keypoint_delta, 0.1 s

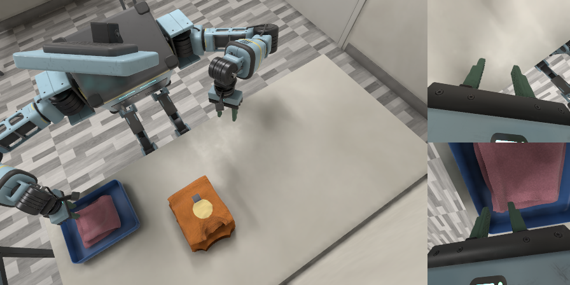R -594 926 167, 1 100 1, 53 1 -85, 34. L -5 811 496, 3 98 -18, -91 11 41, 50. Base. Camera 999, -6 90 43, 100 7 0

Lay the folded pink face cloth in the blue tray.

R502484500 L500500500 B500500500
